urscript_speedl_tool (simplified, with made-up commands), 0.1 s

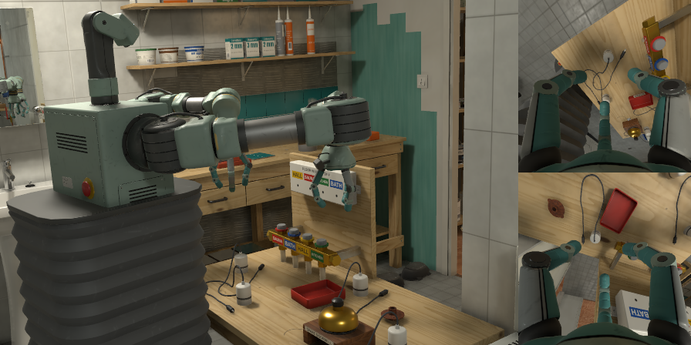R 180 400 1494, -1 100 0, -41 0 91, 66, tips 0 -47 147, 33 19 147, -33 19 147. L -104 393 1737, 0 100 0, 82 0 57, 66, tips 0 46 147, 33 -19 147, -33 -19 147. Base. Camera 662, -1 20 98, 100 6 0

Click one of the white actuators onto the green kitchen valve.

right: speedl(in_tool([-0.094, -0.007, 0.246, 0.02, -0.01, 0.25]), a=5)
right: rq_move(159)
right: set_thumb([0.000, 0.000, 0.000])
right: set_index([-0.028, -0.017, -0.010])
right: set_middle([0.028, -0.017, -0.010])
left: speedl(in_tool([-0.030, -0.008, 0.263, 0.02, 0.01, -1.11]), a=5)
left: rq_move(166)
left: set_thumb([0.000, -0.023, -0.010])
left: set_index([-0.066, 0.041, -0.020])
left: set_middle([0.066, 0.042, -0.020])
set_base([0.000, 0.000, 0.00])
